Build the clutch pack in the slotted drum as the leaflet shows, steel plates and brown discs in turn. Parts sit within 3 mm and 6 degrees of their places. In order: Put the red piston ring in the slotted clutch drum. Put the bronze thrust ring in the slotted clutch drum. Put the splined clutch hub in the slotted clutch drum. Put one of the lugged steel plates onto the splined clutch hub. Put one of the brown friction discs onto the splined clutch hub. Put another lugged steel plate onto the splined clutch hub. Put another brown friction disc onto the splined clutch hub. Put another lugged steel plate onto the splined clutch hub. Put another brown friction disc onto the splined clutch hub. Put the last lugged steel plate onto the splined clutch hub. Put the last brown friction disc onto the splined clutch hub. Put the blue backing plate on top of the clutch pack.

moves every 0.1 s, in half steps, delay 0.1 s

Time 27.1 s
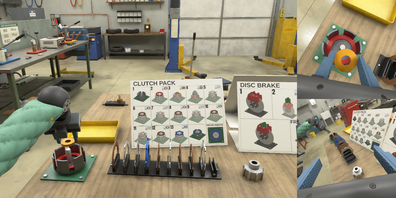C520 R634560417410522537540514591110e768617333 L428607436491586549598500518047e407586287

hold
hold
hold
hold
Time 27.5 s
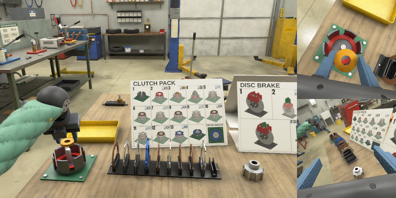C520 R635560416410522537540514591110e768617333 L429606435491586550598500518047e407586287

hold
hold
hold
L496500511
L490510525
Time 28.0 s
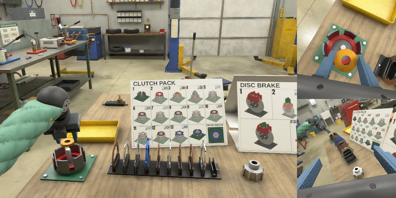C520 R634560416410522537540514591110e768617333 L428607435491586550598500518047e407586288

L486526534500498500500
L486536534
L491532522
L497522508
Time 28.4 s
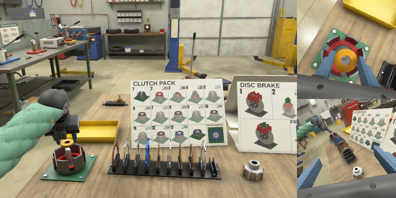C520 R634560416410522537540514591110e768617333 L425613443491587549598500519047e408588292

L502508499
hold
hold
hold
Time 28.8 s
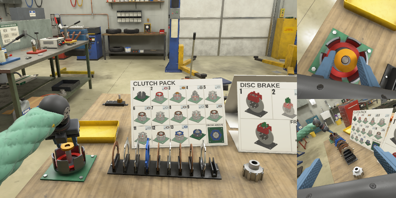C520 R634560416410522537540514591110e768617333 L425616443491586550598500519047e408588292

hold
hold
L501506497498500501500
L501516497
L502526499
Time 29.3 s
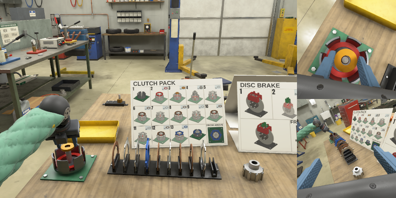C520 R634560416410522537540514591110e768617333 L425618443490587549598500519047e408588293

L502532499
L501540497
L501544497
L501540497
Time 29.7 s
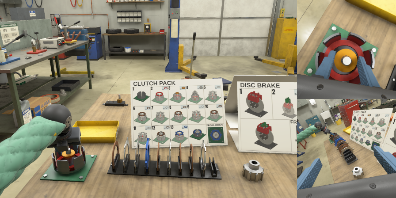C520 R634560416410522537540514591110e768617333 L425627443490587549598500519047e408590292

L502528499500500500510
L504510498500500500503
L503498496
L503480496
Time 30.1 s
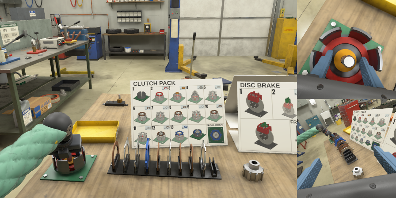C520 R634560416410522537540514591110e768617333 L425631443491587549598500519056e408591292

L502460495
L504430491
L509412487500502500516e502482508
L537412484503506501500e501482506
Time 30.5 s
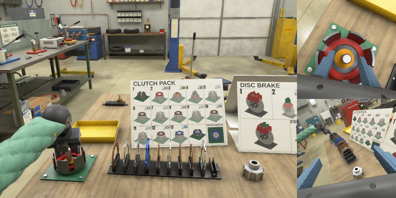C520 R634560416410522537540514591110e768617333 L426619442491587549598500518053e408589291

L569424481504512500500e502486508
L593448480504514500500
L605462481505516497500
L609478481505514497500
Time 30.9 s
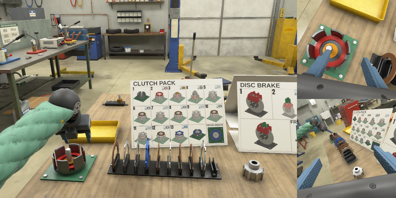C520 R635560416410522537540514591110e768617333 L442608438496585552600499509066e408587291

L611482480504514500500
L612484482504514500500
L614484481504514498500e507496532
L614486481505514497500
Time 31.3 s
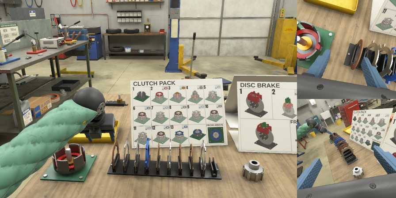C520 R634560416410522537540514591110e768617333 L465605434501583555600499499066e409587294

L612488482505512497500
L612490482504512498500
L612490482504514498500
L611490480504514500500
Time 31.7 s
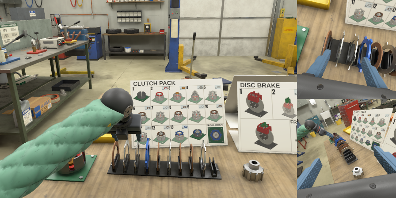C520 R634560416410522537540514591110e768617333 L488603431507581558600498490066e411587300

L613492479504514500500e519500551
L614494478504514498500e521496555
L611494480505512497500
L614498481506512499500
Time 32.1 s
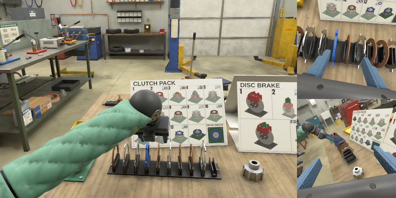C520 R635560416410522537540514591110e768617333 L511603427513579559598498481066e415586309

L614496481504514500500
L611500480504514498500
L608500479504512498500e535506565
L613502479505512497500e542504571
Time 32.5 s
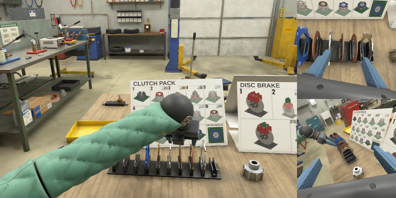C520 R635560416410522537540514591110e768617333 L534603424519577560596498472066e421588322

L613502479506514499500e545504572
L611506480504514500500e551512575
L611504480504512498500e556512577
L611508480504512498500e555512573
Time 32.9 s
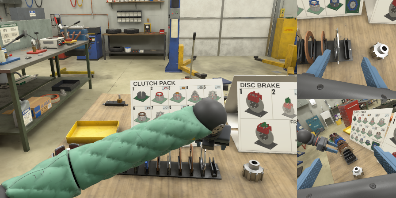C520 R635560416410522537540514591110e768617333 L557604420525575561593499464066e431588337

L610514483505514497500e564514573
L606522489506516499500e561518568
L598532495506516499500
L576538504505514497500
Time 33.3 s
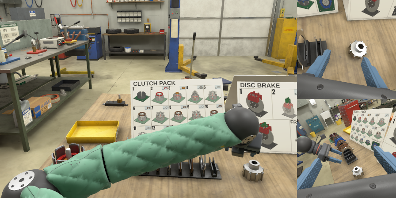C520 R635560416410522537540514591110e768616333 L579609418532573561589500454066e443591350

L551546508504512498500
L528534511504508498500
L515522508
L505510502502502499500
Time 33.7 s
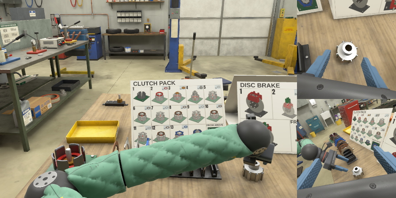C520 R635560416410522537540514591110e768616333 L587617420536571560586500449066e447597354

L500502500
hold
hold
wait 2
L496496497
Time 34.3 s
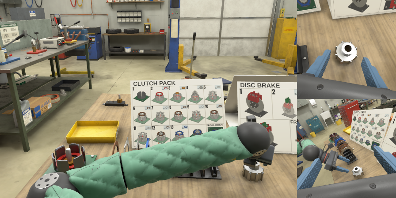C520 R635560416410522537540514591110e768616332 L587618420536571560586500449066e448597354

L495498498
hold
hold
hold
L508506503
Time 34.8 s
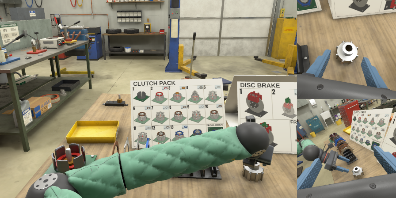C520 R635560416410522537540514591110e768616332 L587618421536571560586500449066e447597354

L516516510
L520526517
L516528523
L517530525
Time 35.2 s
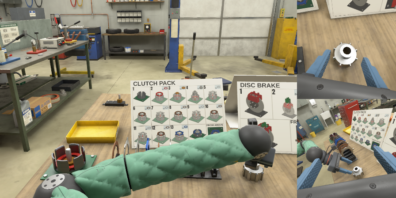C520 R635560416410522537540514591110e768616332 L591623424536571560586500449066e451601357

L514528524
L510522520
L506514513
L504506507
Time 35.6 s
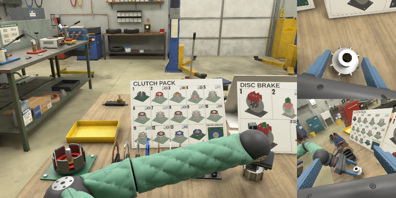C520 R635560416410522537540514591110e768616332 L593628429536571560586500448066e454604359

hold
hold
L498496496500500500460
L499496498500500500460
L499496498500500500460
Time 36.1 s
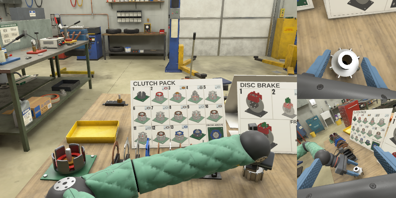C520 R635560416410522537540514591110e768616332 L594628429536571560586500449065e454604359

L499498498500500500460
L498498496500500500466
hold
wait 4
L496482496e501492502
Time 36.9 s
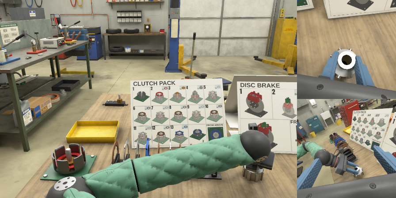C520 R635560416410522537540514591110e768616332 L594628429536571560586500448033e454604359

L493462490500498500500e499480503
L486428485502496499500e496464502
L479402479502494499500e487458497
L470390479502492499500e483452493
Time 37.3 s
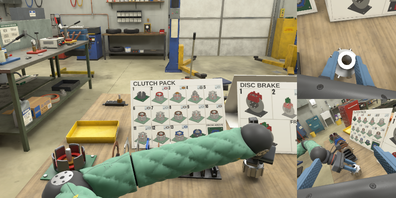C520 R635560416410522537540514591110e768616332 L591618427534572561587500451033e453597359

L459390480502492499500e480448487
L445400485502490499500
L430406490502488499500
L417422495502488499500
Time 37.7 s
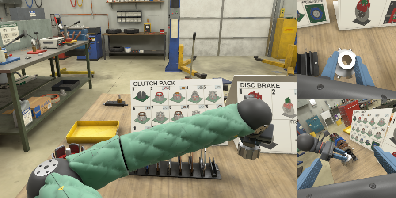C520 R635560416410522537540514591110e768616332 L581598424530571563590500457033e447587354

L402442500502490499500e445482447
L392464507502490499500e441494440
L387478512500488500500e442498433
L386488514500488500500e445506434
